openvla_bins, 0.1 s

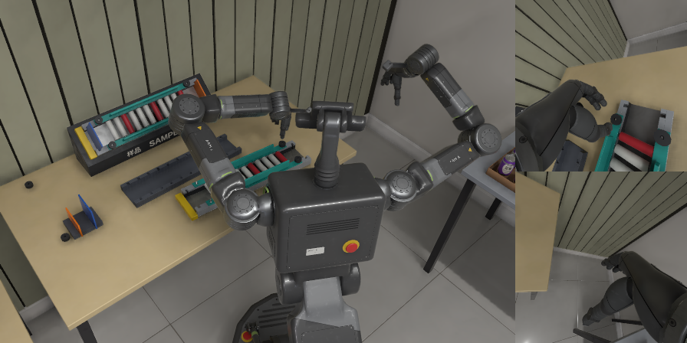R 459 -275 1688, -3 70 71, -19 -70 69, 96, tips 15 -12 123, 21 106 124, 4 106 125, -13 107 122, -28 104 102. L 93 -145 1758, -3 70 71, -18 69 -70, 33, tips 15 -23 124, 24 -70 126, 7 -71 125, -10 -40 66, -21 -39 60. Base. Camera 1260, 3 -70 -71

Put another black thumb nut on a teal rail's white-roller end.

129 128 129 128 128 128 255 128 128 128 128 128 128 128 128 128 128 128 128 128 128 128 129 128 128 128 128 128 88 128 128 128 128 128 128 128 128 128 128 128 128 128 128 128 127 130 128
